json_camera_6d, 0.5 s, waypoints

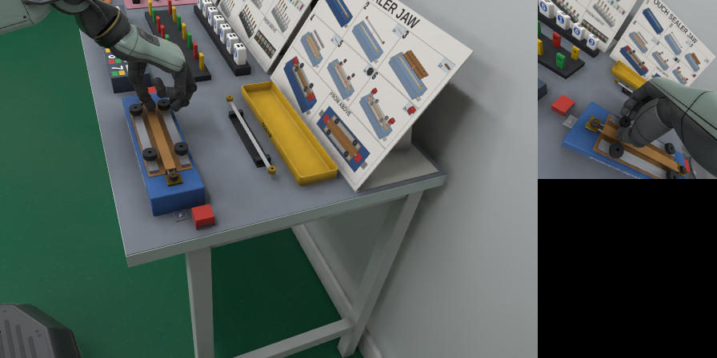R -206 -152 857, -7 73 68, 95 -17 28, 27, tips 19 33 149, 30 78 150, 9 79 150, -14 49 79. Base. Camera 1361, 7 -73 -68
{"arm": {"position": [-0.206, -0.152, 0.857], "rotation": [-0.318, -0.667, 0.674, 0.945, -0.168, 0.279], "gripper": 0.027, "thumb": [0.019, 0.033, 0.149], "index": [0.030, 0.078, 0.150], "middle": [0.009, 0.079, 0.150], "ring": [-0.014, 0.049, 0.079]}, "base": [0.000, 0.000, 0.000]}

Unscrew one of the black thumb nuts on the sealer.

{"arm": {"position": [-0.205, -0.153, 0.858], "rotation": [0.287, -0.635, 0.717, 0.955, 0.248, -0.163], "gripper": 0.026, "thumb": [0.019, 0.033, 0.149], "index": [0.030, 0.078, 0.150], "middle": [0.009, 0.079, 0.150], "ring": [-0.013, 0.049, 0.079]}, "base": [0.000, 0.000, 0.000]}
